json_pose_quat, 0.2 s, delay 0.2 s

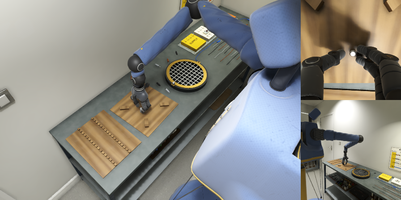R 664 -78 34, -1 0 -100, -100 3 1, 26, tips 0 -25 177, 15 24 178, -15 24 178. Camera 45 555 1233, 40 -47 -79, -76 -65 0
{"arm": {"position": [0.664, -0.078, 0.034], "rotation": [0.001, 0.697, -0.717, -0.003], "gripper": 0.026, "thumb": [0.000, -0.025, 0.177], "index": [0.015, 0.024, 0.178], "middle": [-0.015, 0.024, 0.178]}}

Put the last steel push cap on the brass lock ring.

{"arm": {"position": [0.663, -0.078, 0.026], "rotation": [0.000, 0.697, -0.717, -0.003], "index": [0.015, 0.025, 0.178], "middle": [-0.015, 0.023, 0.178]}}
